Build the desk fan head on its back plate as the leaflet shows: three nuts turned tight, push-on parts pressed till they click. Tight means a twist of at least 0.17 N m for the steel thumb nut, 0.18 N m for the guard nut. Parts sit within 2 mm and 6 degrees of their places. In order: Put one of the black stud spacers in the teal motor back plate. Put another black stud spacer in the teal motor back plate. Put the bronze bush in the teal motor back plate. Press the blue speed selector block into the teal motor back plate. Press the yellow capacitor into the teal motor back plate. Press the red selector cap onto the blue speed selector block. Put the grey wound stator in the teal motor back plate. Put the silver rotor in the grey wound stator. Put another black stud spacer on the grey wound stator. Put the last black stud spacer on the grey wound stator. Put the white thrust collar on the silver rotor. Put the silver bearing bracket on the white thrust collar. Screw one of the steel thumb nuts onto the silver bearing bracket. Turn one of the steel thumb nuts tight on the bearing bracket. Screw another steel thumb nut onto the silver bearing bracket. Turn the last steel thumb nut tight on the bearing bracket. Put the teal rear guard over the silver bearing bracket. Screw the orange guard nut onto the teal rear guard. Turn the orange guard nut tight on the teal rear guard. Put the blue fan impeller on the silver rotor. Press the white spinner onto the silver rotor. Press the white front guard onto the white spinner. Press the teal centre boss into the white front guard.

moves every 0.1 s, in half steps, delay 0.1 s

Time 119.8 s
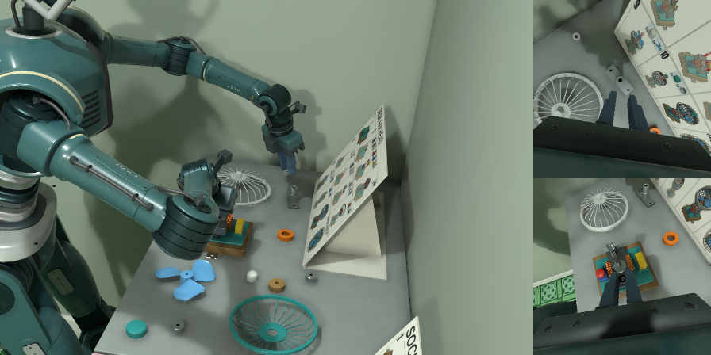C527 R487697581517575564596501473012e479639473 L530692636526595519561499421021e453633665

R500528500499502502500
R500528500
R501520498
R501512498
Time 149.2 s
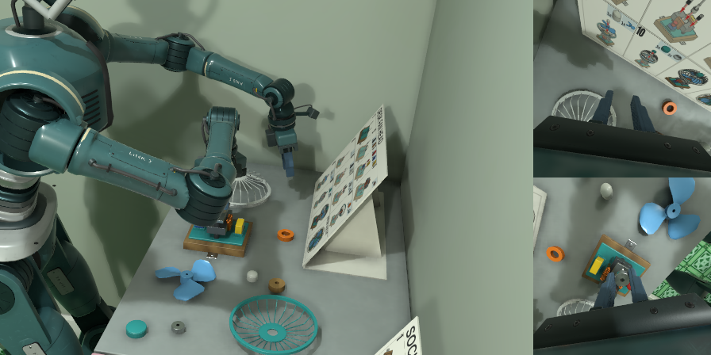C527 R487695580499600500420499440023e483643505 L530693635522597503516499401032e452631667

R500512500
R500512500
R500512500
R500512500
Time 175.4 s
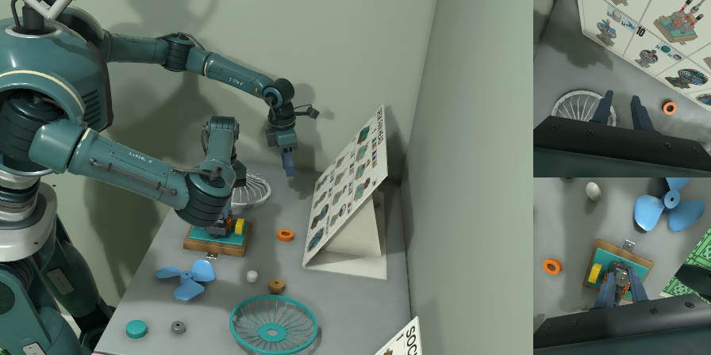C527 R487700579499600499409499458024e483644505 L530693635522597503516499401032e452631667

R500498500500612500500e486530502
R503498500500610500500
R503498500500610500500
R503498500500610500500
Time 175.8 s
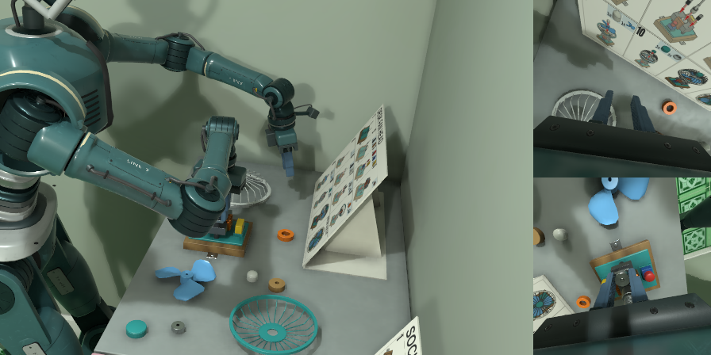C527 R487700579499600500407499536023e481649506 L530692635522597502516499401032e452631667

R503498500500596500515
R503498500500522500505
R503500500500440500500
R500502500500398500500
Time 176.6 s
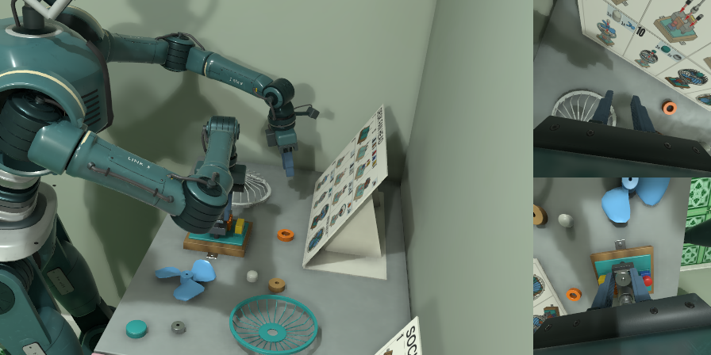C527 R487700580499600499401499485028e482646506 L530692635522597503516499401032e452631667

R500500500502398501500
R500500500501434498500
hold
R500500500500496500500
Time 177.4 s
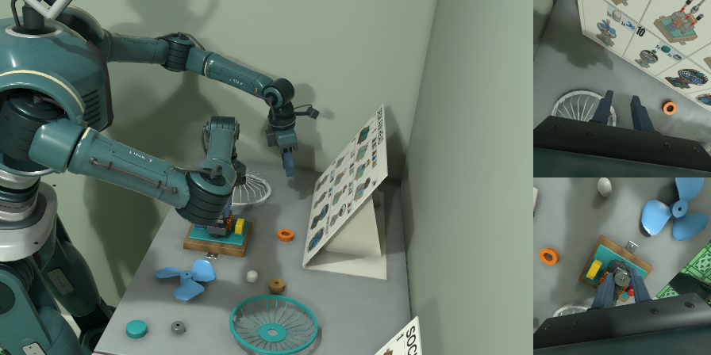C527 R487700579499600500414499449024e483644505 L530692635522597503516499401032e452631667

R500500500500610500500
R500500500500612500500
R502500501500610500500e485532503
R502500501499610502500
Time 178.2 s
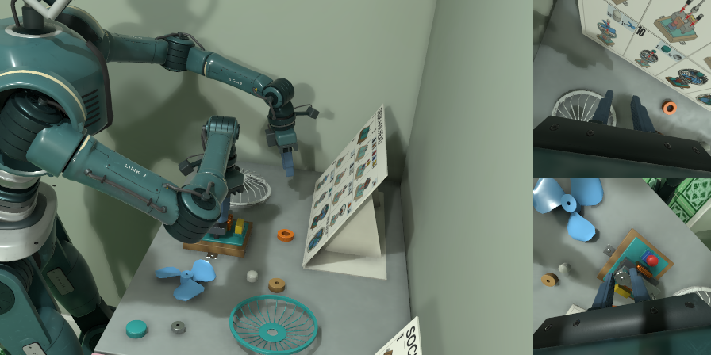C527 R487700580499600500435499576032e479653506 L530692635522597502516499401032e451631667

R500500500501398498500
R500500500500390500500
R500500500500388500500
R500500500500390500500
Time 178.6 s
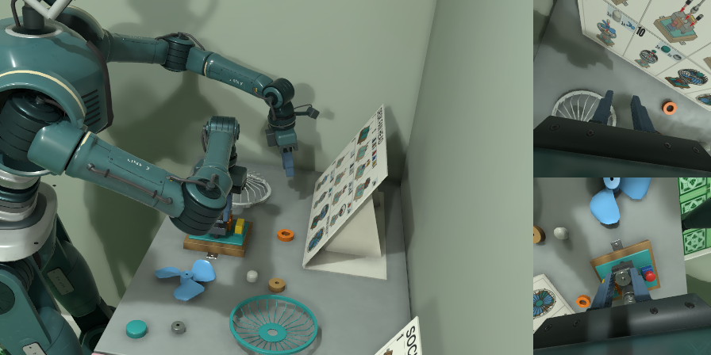C527 R487700579499600499401499515029e481648506 L530692635522597503516499401032e452631667

R500500500502390501500e508482496
R500500500502404501489
R501500498500480500500
R500498500500560500500
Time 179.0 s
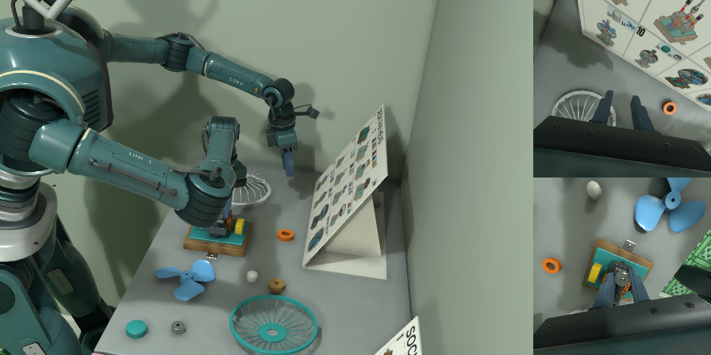C527 R487700579499600500415499448024e483644505 L530692635522597503516499401032e452631667

R500498500500602500500
R500498500500610500500
R502498501500612500500
R502498501500610500500e485530503
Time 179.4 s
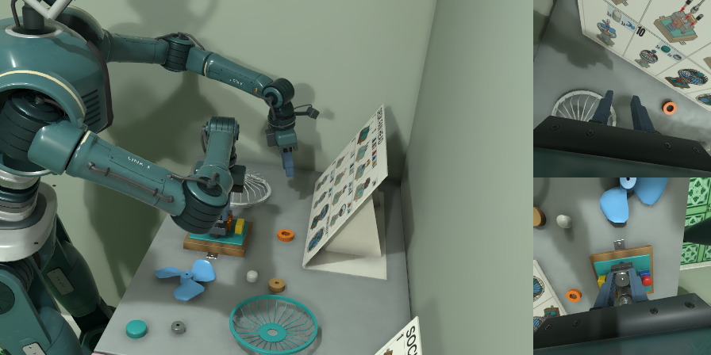C527 R487700579499600500401499517023e482647505 L530692635522597503516499401032e452631667

R503498500500610500500
R503498500499598502514
R504498501500522500506
R500500500500440500500
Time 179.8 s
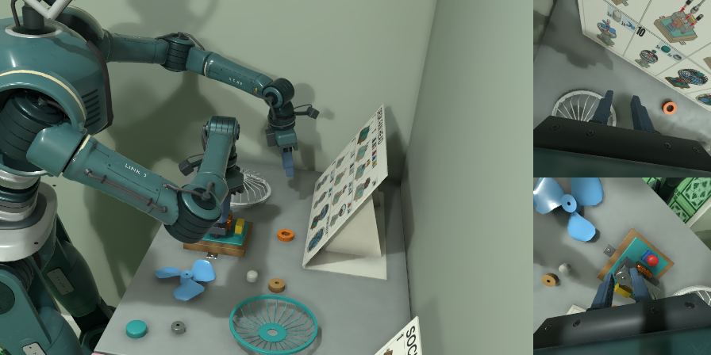C527 R487700579499600500432499573031e479653506 L530692635522597503516499401032e452631667

R500500500500398500500
R500500500500388500500
R500500500500388500500
R500500500500388500500
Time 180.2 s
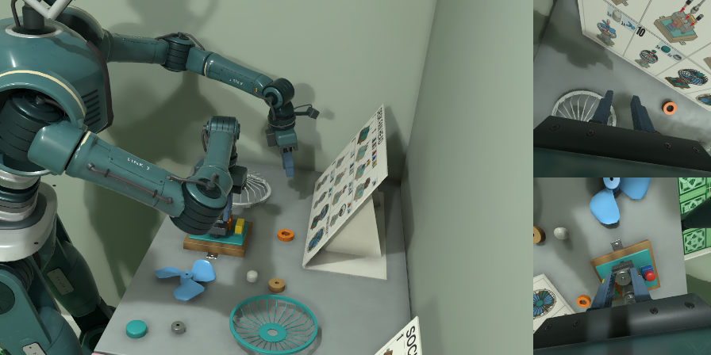C527 R487700579499600499401499515029e481648506 L530693635522597503516499401032e452631667

R500500500500390500500e507484498
R500500500502406501489
R500500500502480501500
R500500500500560500500
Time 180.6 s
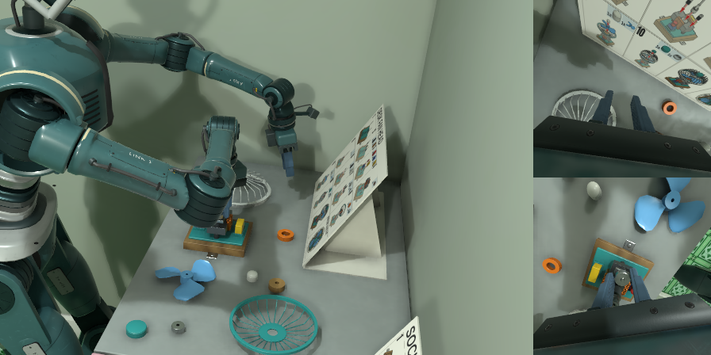C527 R487700579499600500414499448024e483644505 L530692635522597503516499401032e452631667

R500500500500602500500
R500500500500608500500
R502500501500610500500
R502500501498612499500
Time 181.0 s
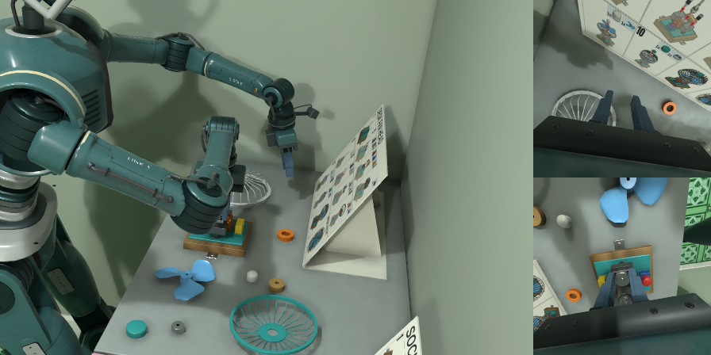C527 R487700579499600500401499516023e482647505 L530692635522597503516499401032e452631667

R503500500497610500500
R503500500500596500514
R504500501500522500506e494510501
R503500500500440500500
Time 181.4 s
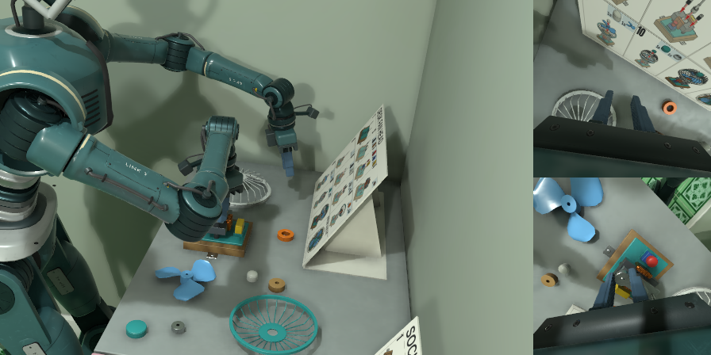C527 R487700579499600500435499576029e479652506 L530692635522597502516499401032e451631667

R500500500500398500500
R500500500501390498500
R500500500501390498500
R500500500500390500500
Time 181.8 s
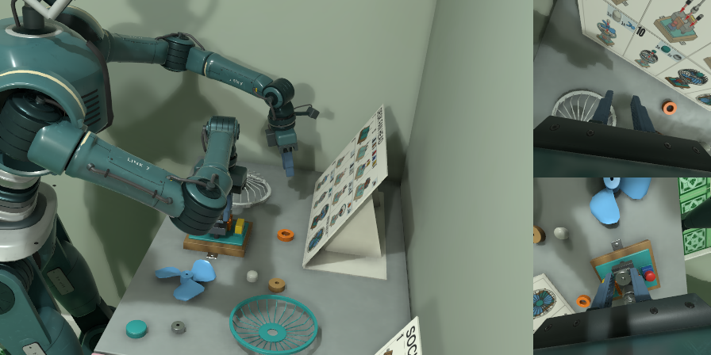C527 R487700579499600500401499516029e481648505 L530692635522597503516499401032e452631667

R500500500500388500500
R500500500502398501500
R500500500500434500500
R500500500500474500500e500500500
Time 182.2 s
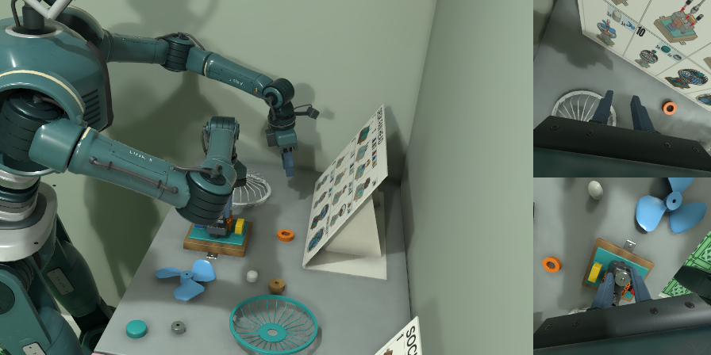C527 R487700579499600500417499444029e484643505 L530692635522597503516499401032e452631667

hold
hold
R500500500500544500489
R500500500499590502500
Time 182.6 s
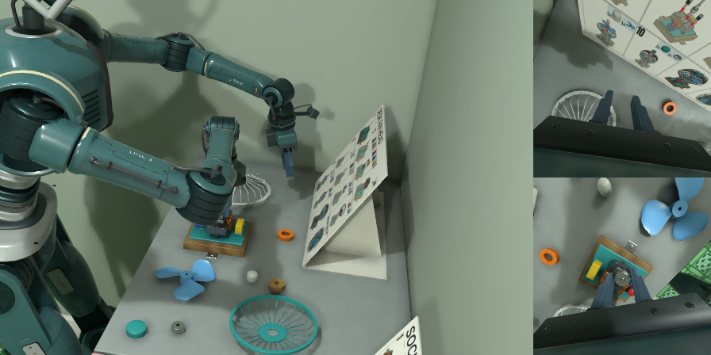C527 R487700579499600500414499449029e483643505 L530692635522597503516499401032e452631667

R500500500499610502500
R500500500500610500500
R500500500500608500500e486530502
R503500500498610499500
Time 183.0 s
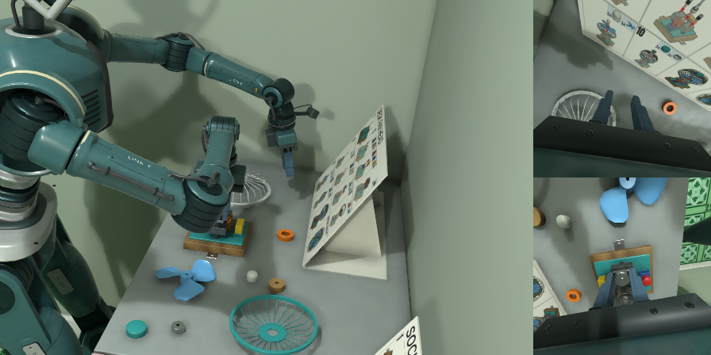C527 R487700579498600500401498516024e482647505 L530692635522597503516499401032e452631667

R503500500498612499500
R503500500498596499505
R503500500500520500500
R502500501500440500500
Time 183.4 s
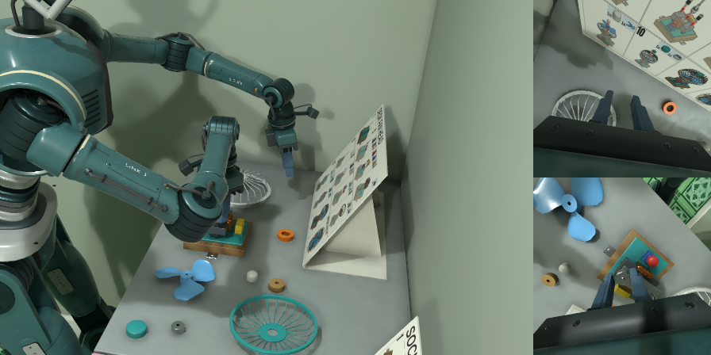C527 R487700579499600500435499576029e479652506 L530692635522597503516499401032e451631667

R500498500501398498500
R500498500501390498500
R500500500500390500500
R500500500500388500500e508480499
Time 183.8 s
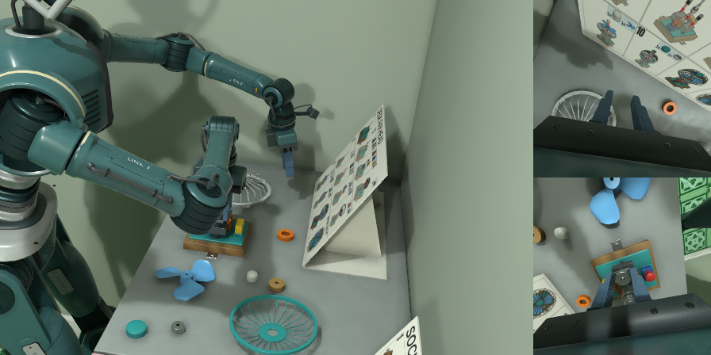C527 R487700579499600500401499515029e481648505 L530692635522597503516499401032e452631667

R500500500502390501500
R500500500502404501489
R501500498500480500500
R500500500500560500500
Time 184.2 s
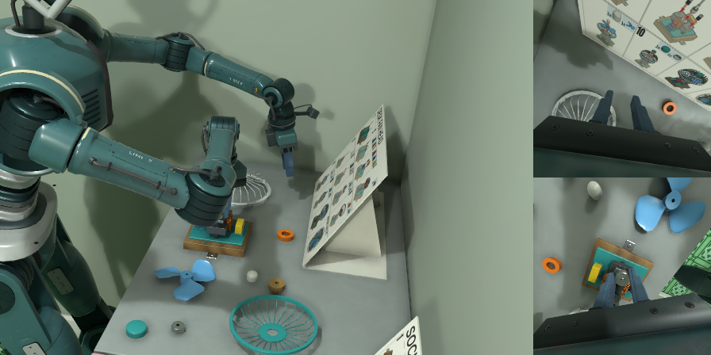C527 R487700579499600500412499452024e483643505 L530692635522597503516499401032e452631667

R500500500500602500500
R500500500500610500500
R502500501499612502500
R503500500499612502500e486530505
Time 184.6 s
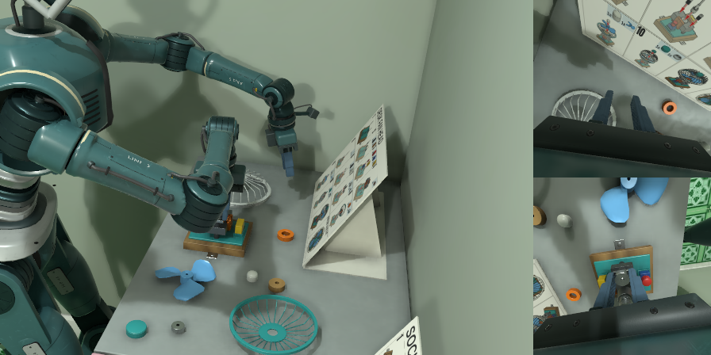C527 R487700579499600500401499517024e482647505 L530692635522597503516499401032e452631667

R503500500500610500500
R503500500498596499514
R503500500498522499505
R500500500500440500500
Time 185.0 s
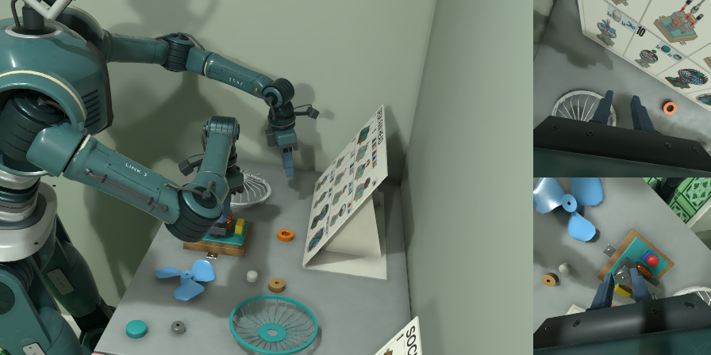C527 R487700579499600500435500576034e479652506 L530692635522597503516499401032e452631667

R500500500500398500500
R500500500500390500500
R500500500502390501500
R500500500502390501500e508482496
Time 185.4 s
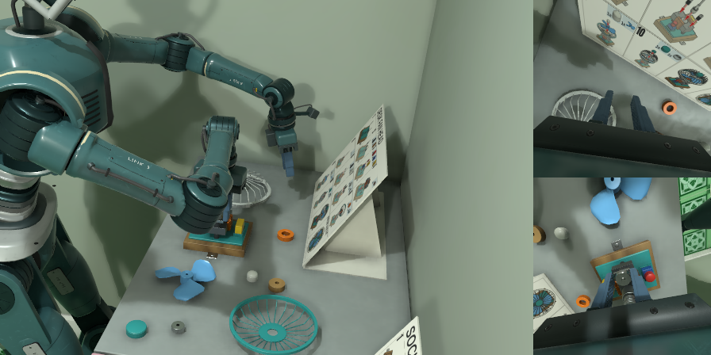C527 R487700579499600499401499515029e482648506 L530692635522597503516499401032e452631667

R500500500500390500500
R500500500501404498489
R500500500500478500500
R500500500500560500500
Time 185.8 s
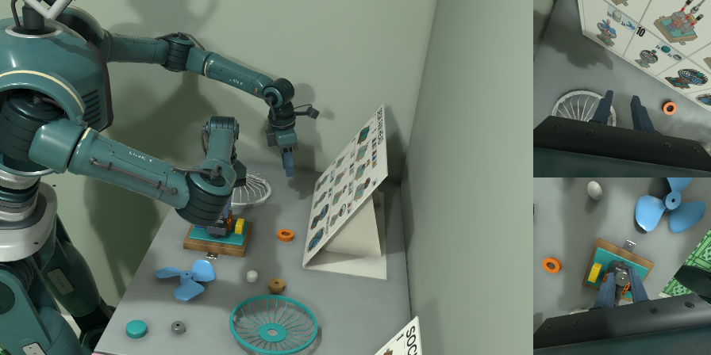C527 R487700579499600500412499452024e483643505 L530692635522597503516499401032e452631667

R500500500500602500500
R502500501500612500500
R502500501500612500500
R500500500500482500500
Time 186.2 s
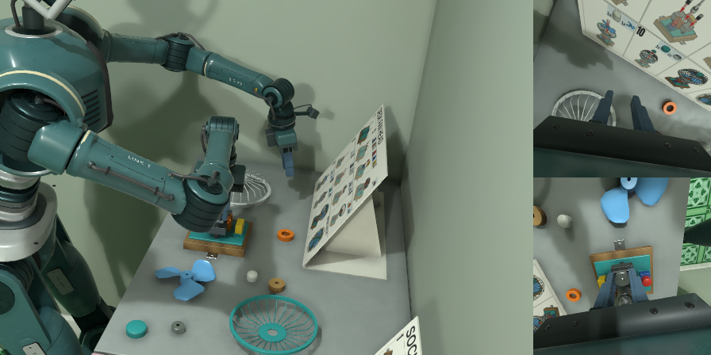C527 R487700579499600500401499515023e482646505 L530692635522597503516499401032e452631667

hold
hold
hold
hold
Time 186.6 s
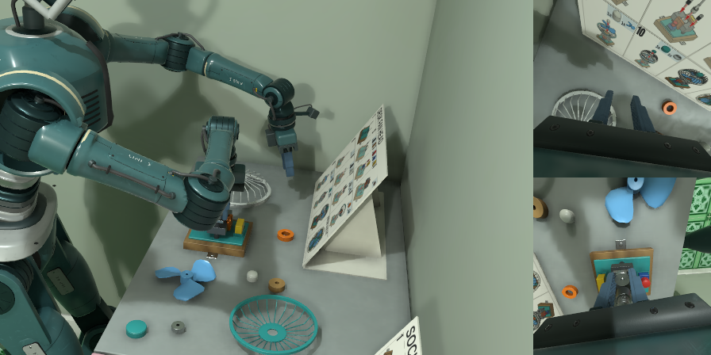C527 R487700579499600500400499498023e482646505 L530693635522597503516499401032e452631667

R500500500500500500490
hold
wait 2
R500500500500514500500
R500500500500526500500
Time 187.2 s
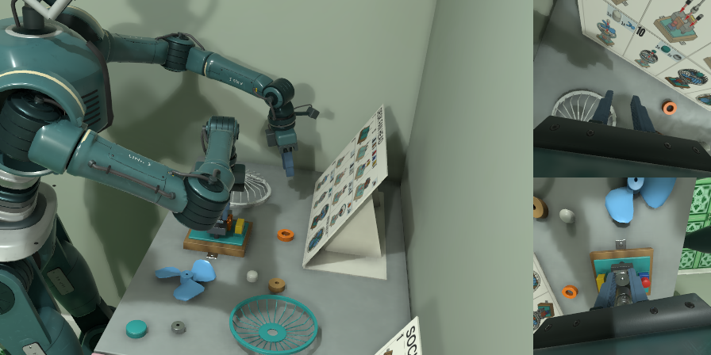C527 R487700579499600500400499498023e482646505 L530692635522597503516499401032e452631667

R500500500500534500500
R500500500500532500500
R501500498500524500500
R501500498500514500500
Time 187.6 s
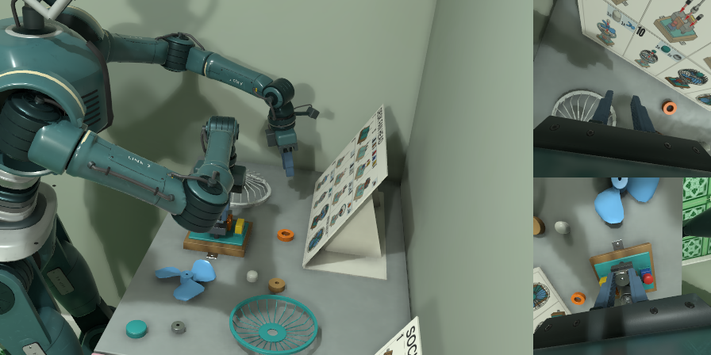C527 R487700579499600500402499520023e482647505 L530692635522597503516499401032e452631667

R501500498500510500500
R500500500500498500500
hold
hold
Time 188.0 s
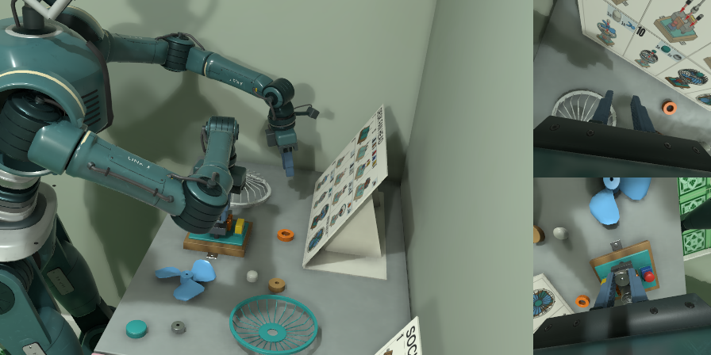C527 R487700579499600500403499524023e482647505 L530692635522597503516499401032e452631667

hold
hold
R500500500500498500514
R500500500500498500509
hold
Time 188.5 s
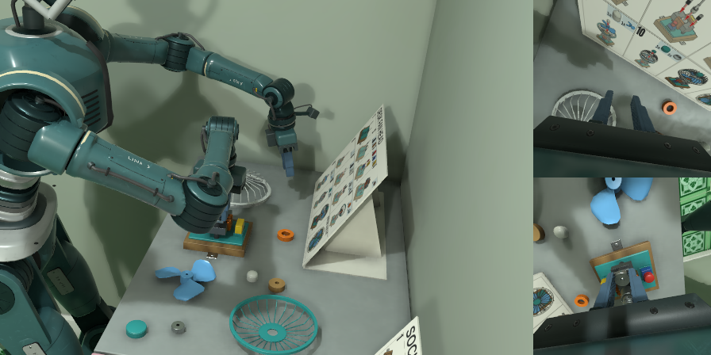C527 R487700579499600500403499522032e482647505 L530692635522597503516499401032e452631667

R500500500500500500500
hold
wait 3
R500494500
R500480500
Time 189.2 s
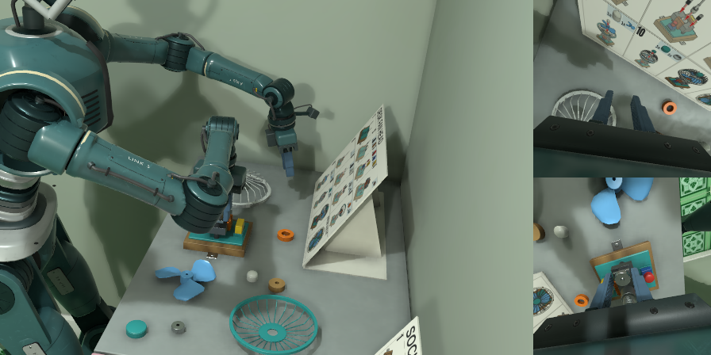C527 R487699579499600500402499522032e482647505 L530692635522597503516499401032e452631667

R497468490500498500500
R494476462500488500500
R489490431500478500508
R487506412500472500500
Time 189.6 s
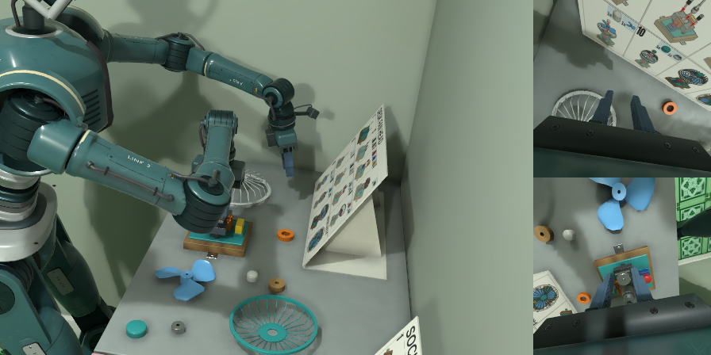C527 R486695574499600500401499516032e483645502 L530693635522597502516499401032e452631667

R483514404500468500500
R482518398499468502500
R484520399499468502500
R484520399500468500500
